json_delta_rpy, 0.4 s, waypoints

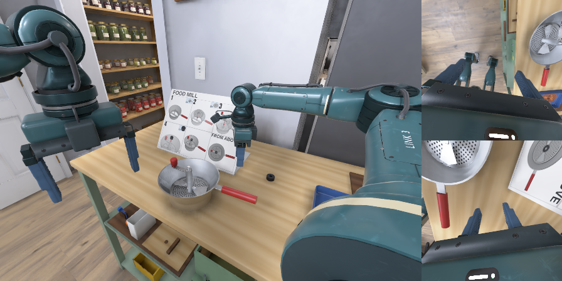R 430 -447 122, -1 0 -100, 73 -68 -1, 48. L 413 -60 251, 0 0 -100, 0 -100 0, 110. Base. Camera 100 -57 453, 69 -56 -47, -63 -78 0

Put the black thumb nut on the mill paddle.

{"right": {"position": {"x": -52.2, "y": -121.9, "z": -43.8}, "rotation": {"roll": 0.0, "pitch": -0.4, "yaw": 28.8}}, "left": {"position": {"x": -0.2, "y": 0.1, "z": 0.0}}, "base": {"forward": 0.0, "left": 0.1, "turn_left": 0.0}}
